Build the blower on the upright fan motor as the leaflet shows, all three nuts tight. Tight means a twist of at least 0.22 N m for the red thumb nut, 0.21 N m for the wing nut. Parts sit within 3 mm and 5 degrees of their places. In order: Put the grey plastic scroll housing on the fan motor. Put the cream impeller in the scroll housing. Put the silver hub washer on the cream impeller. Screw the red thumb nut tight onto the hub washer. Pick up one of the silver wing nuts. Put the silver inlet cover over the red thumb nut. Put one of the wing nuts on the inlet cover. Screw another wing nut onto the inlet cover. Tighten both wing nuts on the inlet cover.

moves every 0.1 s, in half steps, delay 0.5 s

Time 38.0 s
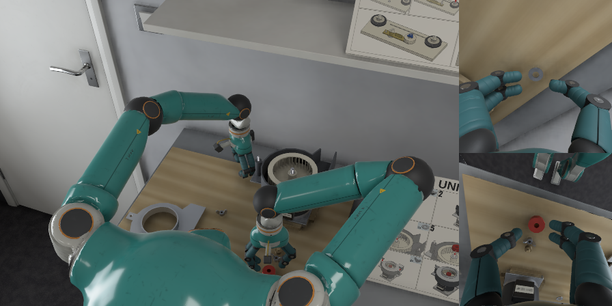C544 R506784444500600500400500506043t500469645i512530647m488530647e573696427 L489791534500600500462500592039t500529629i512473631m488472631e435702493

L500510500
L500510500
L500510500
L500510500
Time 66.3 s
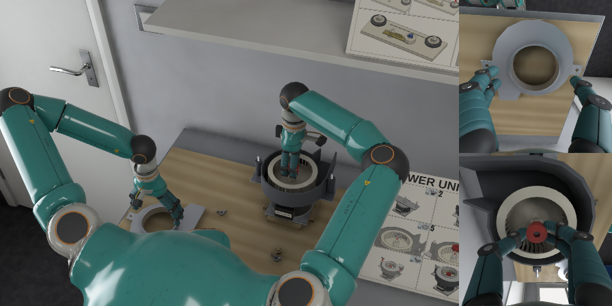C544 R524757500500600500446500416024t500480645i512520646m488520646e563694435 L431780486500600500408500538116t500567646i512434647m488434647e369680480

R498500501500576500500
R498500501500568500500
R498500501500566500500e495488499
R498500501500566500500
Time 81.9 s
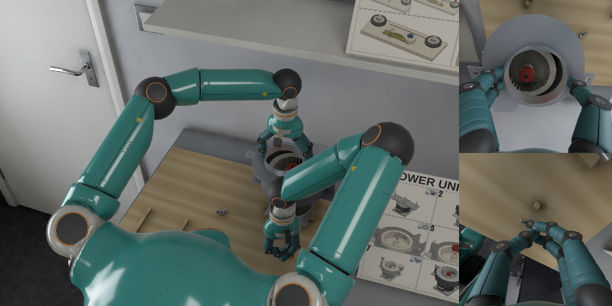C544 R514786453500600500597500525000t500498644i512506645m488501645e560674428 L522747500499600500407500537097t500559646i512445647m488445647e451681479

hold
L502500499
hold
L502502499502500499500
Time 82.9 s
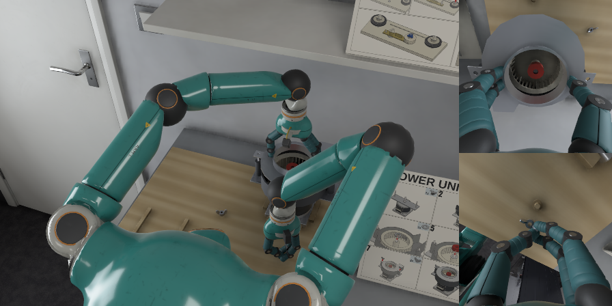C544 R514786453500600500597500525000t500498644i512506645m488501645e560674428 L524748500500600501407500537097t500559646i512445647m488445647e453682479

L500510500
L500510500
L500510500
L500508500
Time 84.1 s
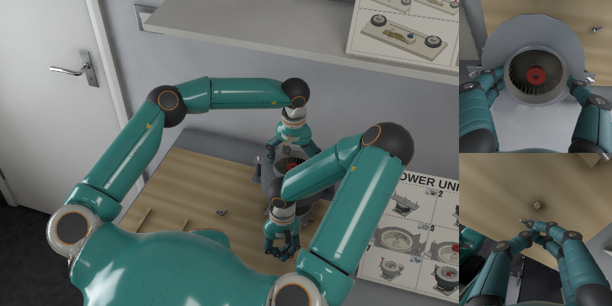C544 R514785453500600500595500530000t500498644i512505645m488501645e560674428 L524753500501600501407500537097t500559646i512445647m488444647e453684480

R511452514498426501500t500518490i500478487e519494477 L495488499t500488500i500507500m500507500
R513452513498426501500e514496480 L490478499500502500500t500487501i500509501m500509501
R511452514498426501500e512494481 L486472499t500485501i500511501m500511501
R511454514497424502500 L478472499500504500500t500485501i500513501m500513501
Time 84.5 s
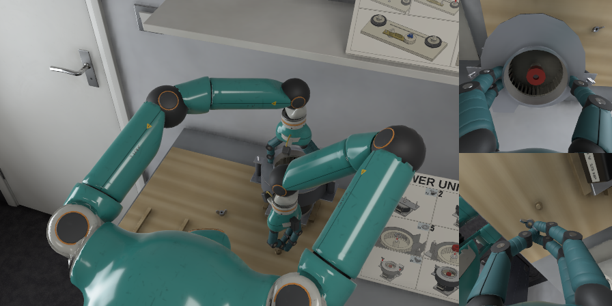C544 R516777455501600499573500569000t500498644i512505645m488501645e565672423 L524754500500600501407500537103t500562646i512442647m488442647e453685480

R509454515496424500500 L466478497499506503500t500487500
R508452514498426501500 L453478500499506503500t500489500i500516501m500517501
R507452515498426501500 L440484506499506503500t500492500i500518501
R509454518497426502500e506502494 L429492510502504503500
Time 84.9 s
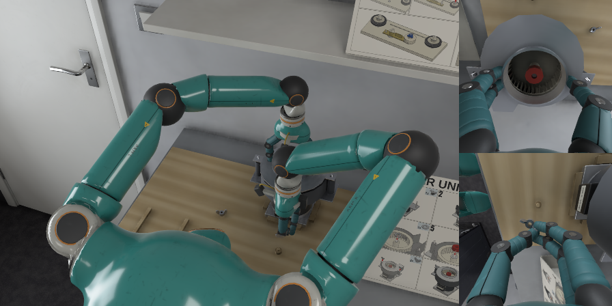C544 R518766458501600498525502597000t500498644i512505645m488501645e569671418 L523750499501600501407500538097t500556646i512443647m488442647e451682480

R509458523497426502500e503502498 L425500511500504504500t500495500i500515501m500517502
R513462525497424502500e506506499 L420504511500506504500
R518474529495422503500e504514507 L421510508500506504500
R522482536497420502500e502516511 L425510508502506503500
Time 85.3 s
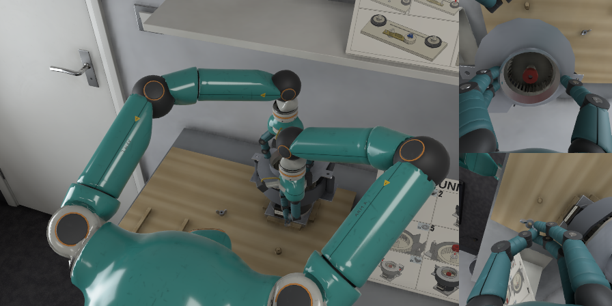C544 R521755461501600496470504595000t500498644i512505645m488501645e572672415 L516745497501600500410501543091t500547646i512440646m488437646e443677482

R528494542498418504500e503526517 L428514504500506504500
R531500544496418505500e502528520 L431518502499506503500
R532504546496418505500e499528522 L442530500498508504500t500501500i500506501m500514502e457500507
R532504549496416505500e496526524 L453542503499508505500t500497499i500507500m500518501
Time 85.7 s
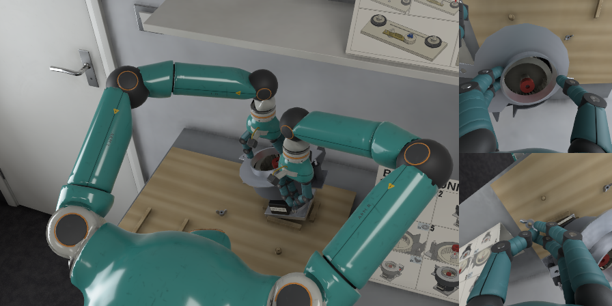C544 R524747466502600494423505564000t500498644i512505645m488501645e573673416 L502744497502600501412501548085t500543646i512444646m488438646e429673485

R535504549496416505500e493526523 L459554502500508507500
R535504549496418505500e493528523 L462568502501508509500
R532502549497420507500e492524521 L463586501500508512500i500502500m500519504
R532506546496422505500 L470602504500506516500m500521505
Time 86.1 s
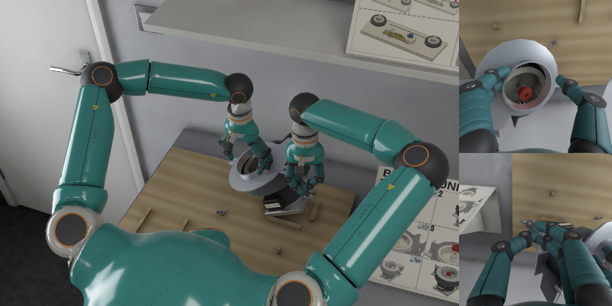C544 R530747475502600492400503508000t500498644i512505645m488501645e573679420 L490747497503600500415502553080t500543646i512453647m488439645e417671487

R501504506500500500500e500500500 L501504506500500500500t500499500i500501500
R489500490 L503492510500498504500
Rt500523485i500483491 Lt500491499i500509499m500530502
Lt500489499i500511499m500518500
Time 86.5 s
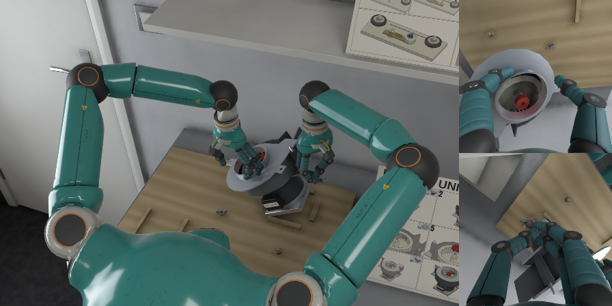C544 R537747485503599490414497449000t500498644i512505645m488501645e571685425 L485752496509600500419508558078t500540645i512458647m488432639e410673488

Lt500489498i500512498m500514499
Lt500489498i500512499m500512499
L499502503t500489498i500511499m500511499
Lt500503502i500499501m500500501
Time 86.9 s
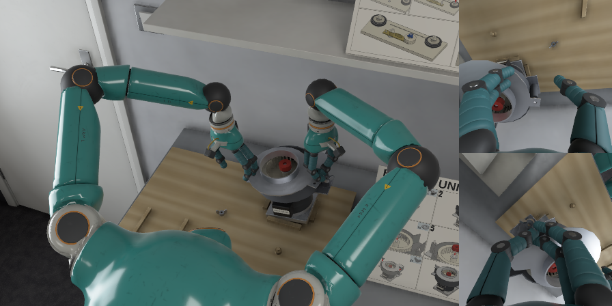C544 R540748485503599489414497449000t500498644i512505645m488495642e572685424 L486754497512599498420511559062t500538645i512460647m488457646e408675489

Lt500500502i500502501m500502501
Lt500500502i500502501m500502501
Lt500497501
Lt500497500i500504500m500504500
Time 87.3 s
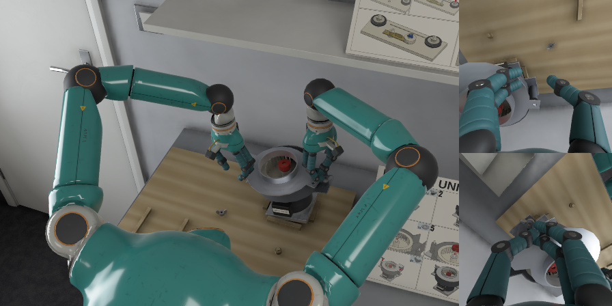C544 R539748485504599489414498449000t500498644i512505645m488495642e571685424 L485753497510600499420508559032t500523643i512475645m488473645e409674488

Lt500498500i500503500m500504500
Lt500496499m500502500
L498498501t500496499i500502500m500502500
R489502505 L498488501t500502500i500497500m500497500
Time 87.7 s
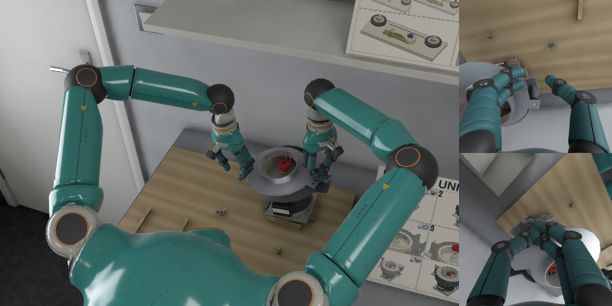C544 R539748485504599489414498449000t500498644i512505645m488495642e571685424 L485753497509600499420508559030t500523645i512477646m488475646e409674488

R491504505 L497478502t500512501i500489500m500490500
R493504504t500521486 L496472500t500517501i500485500m500486500
R491504505 L496470500501500502500t500506500i500496500m500496500
R490504503 L490474499501500509500t500508500i500492500m500493500
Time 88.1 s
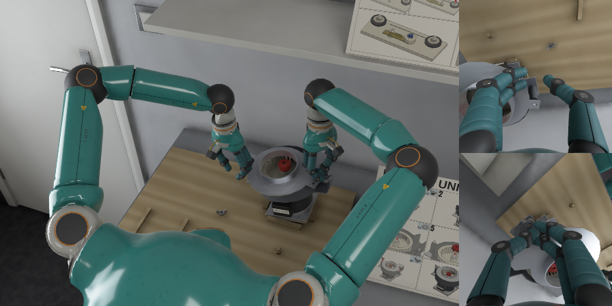C544 R539748485504599489414498449000t500498644i512505645m488495642e571685424 L486753497509600499420508559024t500520645i512479646m488478646e409674488

R490504503 L486480497501500513500t500513500i500487500m500487500
R492504502 L485484495503500512500t500522500i500478500m500478500
R492504502 L488488496502500511500m500482500
R492504502
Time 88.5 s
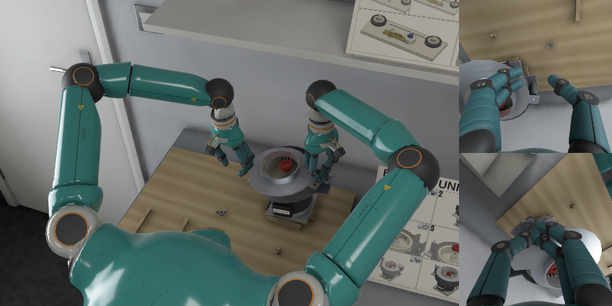C544 R540749484504599489414498449000t500498644i512505645m488495642e572685424 L485747496509600499420508559047t500532645i512468646m488468646e408672487

R491502505 L497500502
R493502504t500521487i500481490m500490494
R492502502
R492504502
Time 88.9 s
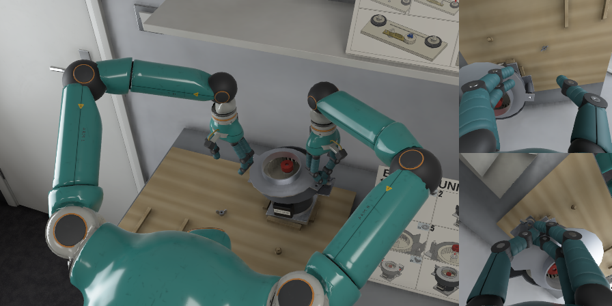C544 R541750484504599489414498449000t500498644i512505645m488495642e573686423 L483743495500600501419500559082t500550646i512451647m488451647e410669485

R494504501
R497504502
R497506502
hold
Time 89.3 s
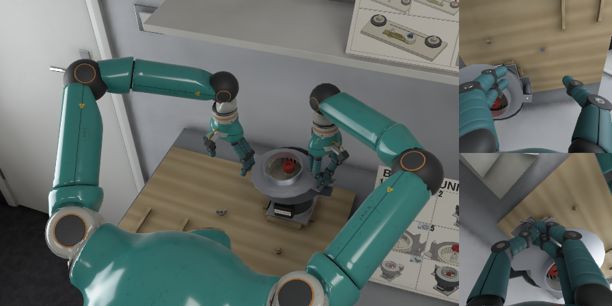C544 R542751484504599489414498449000t500498644i512505645m488495643e574686423 L482743495499600501419499559089t500554645i512447646m488447647e411669485

hold
R497502499
R499500498
R502494496
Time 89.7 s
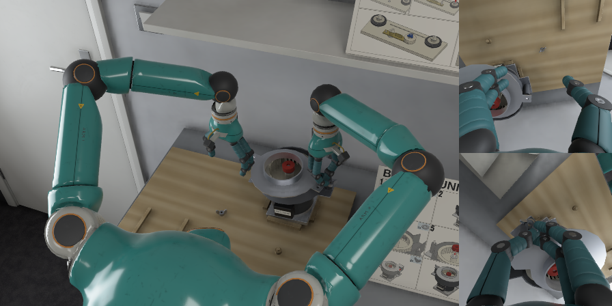C544 R542751483503599490414498449000t500498644i512505645m488495643e574687422 L482743495499600501419499559089t500554645i512447646m488447647e411669485

R503488493
R505482490i500480489m500489493
R509478488
R511478479
R507480470
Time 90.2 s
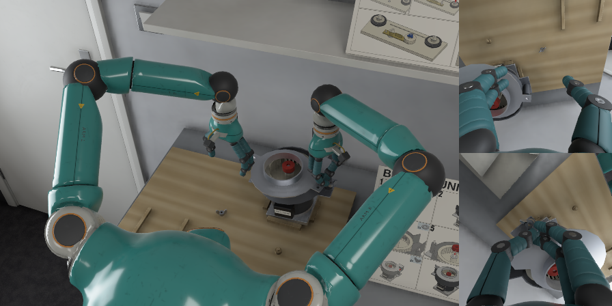C544 R543750483503599490414497449000t500498644i512506646m488496643e575686422 L482743496499600500419499559089t500554645i512447646m488447647e411669485

R504486456e519482465
R499492444
R490500441
R481506441
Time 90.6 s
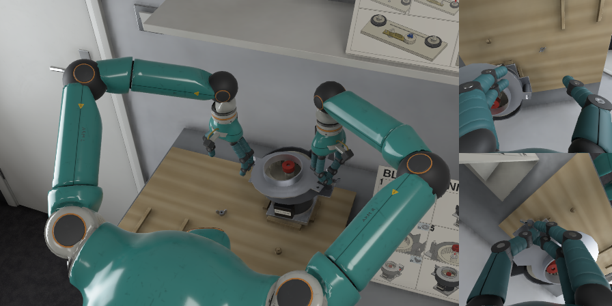C544 R544746480503599490414497449000t500498644i512506646m488496643e577684418 L482743495500600501419499559089t500554645i512447646m488447647e411669485

R475516443
R470520446t500520488i500480488
R470518455498500501500e505496485
R478516464e503494489
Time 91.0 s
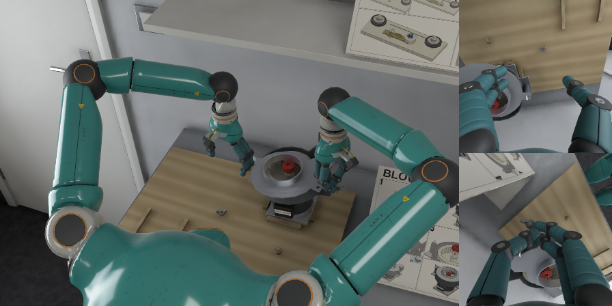C544 R544744469503600491414498449000t500498644i512506646m488496643e581682410 L482743495500600501419499559089t500554645i512447646m488447647e411669485

R489508481
hold
L500498500
R500500500
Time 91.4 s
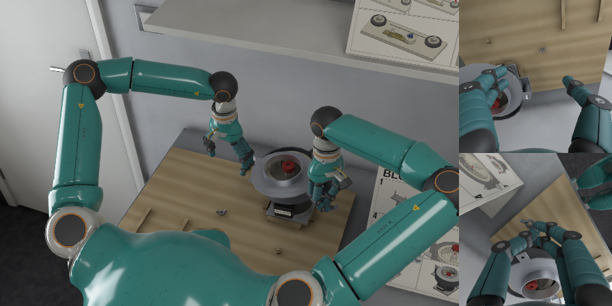C544 R538748457503599490414498449000t500498644i512506645m488496643e584681405 L482743495499600500419499559089t500554645i512447646m488447647e411669485

Lt500493500i500505500m500504500
L498504501502508496500t500485500i500513500m500512500
L497506502504516491500m500512500
L495510503505524485500t500492500i500512500m500512500
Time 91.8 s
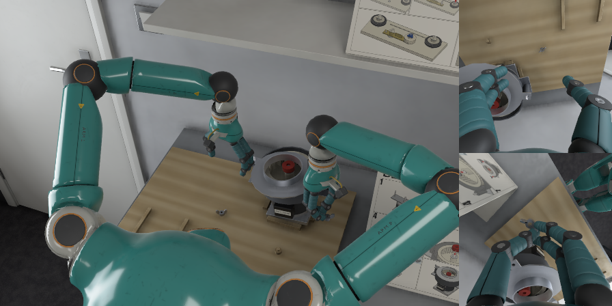C544 R537749455503599490414497449000t500498644i512506645m488496643e584681404 L482743495499600501419499559089t500554645i512447646m488447647e411669485

L495510503507530481500i500512500m500512500
L495512503508534479500t500499500i500512500m500512500
L495512503511534479500t500492500i500512500m500512500
L494512501511534479500t500488500i500512500m500512500
L494512501514532480500t500488500i500511500m500512500
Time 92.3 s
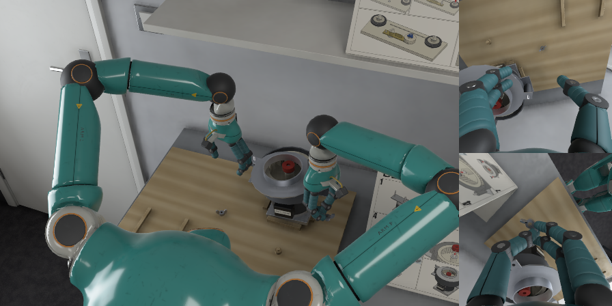C544 R537749455503599490414497449000t500498644i512506645m488496643e584681404 L482744496504600502424502565066t500541645i512458646m488457647e406670486

L493512504515532482500t500488500i500505500m500505500e453512496
L493512504516532481500t500495500i500504500m500505500
L495512503516532481500t500495500
L494516501517532482500t500498500
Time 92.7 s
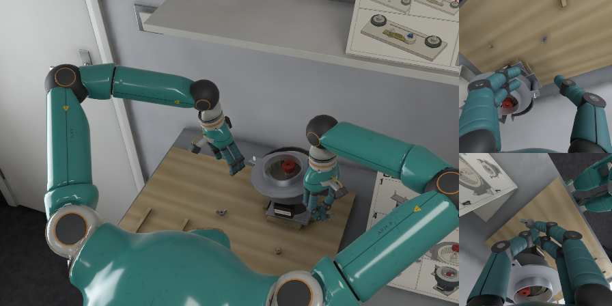C544 R537749455503599490414497449000t500498644i512506645m488496643e584681404 L481747496520598507444506583048t500536646i512472646m488471647e396674487

Rt500519489i500479488 L495512503519530481500t500494499i500504499m500504499
L495512503522530482500t500499500i500501500m500501500
L493514504525530483500t500494498i500504499m500504499
L492514502525528483500t500500501i500499500m500499500
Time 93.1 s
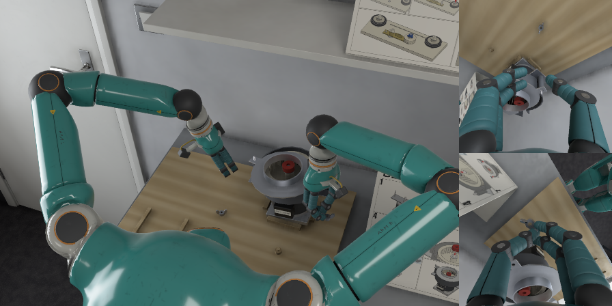C544 R537749455503599490414497449000t500498644i512506645m488496643e584681404 L480749497536592511466502594028t500524646i512479646m488479647e386677486

L494512501525526483500
L495512503525526483500t500502501i500498501
L495514503526526484500
L495514503527526483500e473518491
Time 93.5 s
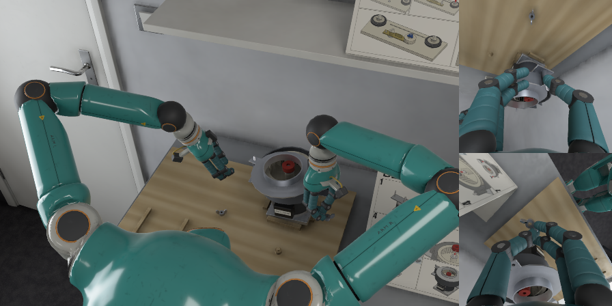C544 R537749455503599490414497449000t500498644i512506645m488496643e584681404 L479752498551585515489490599021t500520645i512482646m488482646e377682485

L495514503530524484500
L495514503530522484500
L495514503530520484500
L495514503532520483500
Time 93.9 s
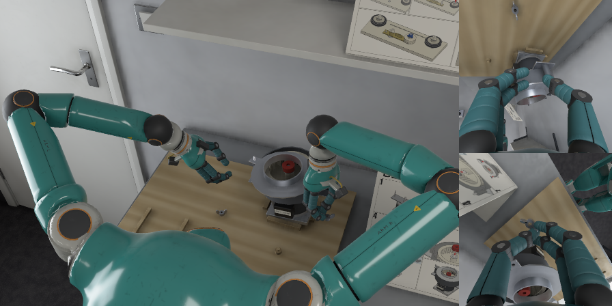C544 R537749455503599490414497449000t500498644i512506645m488496643e584681404 L478754499564574518506471596022t500520646i512481646m488482646e370687483

L499516503533520485500
L505518504534518486500e472576496
L510520505535516484500e476594496
L516524507535514484500e481602493
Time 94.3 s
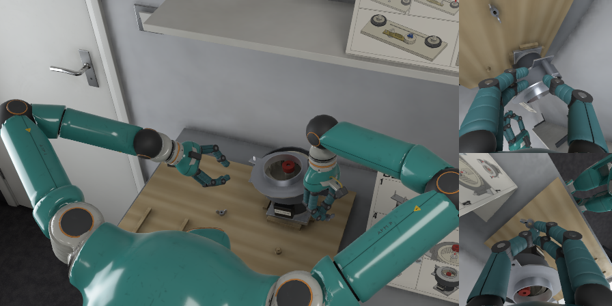C544 R537749455503599490414497449000t500498644i512506645m488496643e584681404 L478757499576562521518449584022t500520646i512481647m488481646e364694482

L519524505537514484500e487616487
Ri500478487 L520524506537512484500e491628477
L520530506536510485500e496632470
L520524506537508484500e503624463
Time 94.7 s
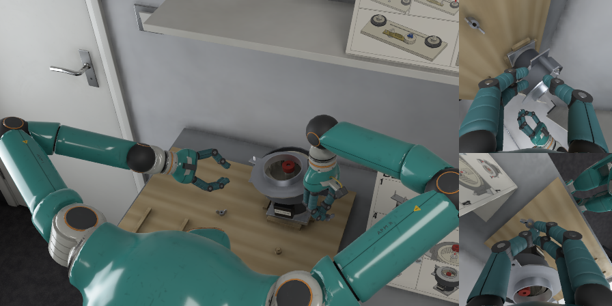C544 R537749455503599490414497449000t500498644i512506645m488496643e584681404 L478760500585548523523428566022t500520646i512481647m488481646e358710481

L519524505537508484500e510612459
L519524505536506485500e516598460
L516520504530502489500e517576466
L514518503524502493500e515556475
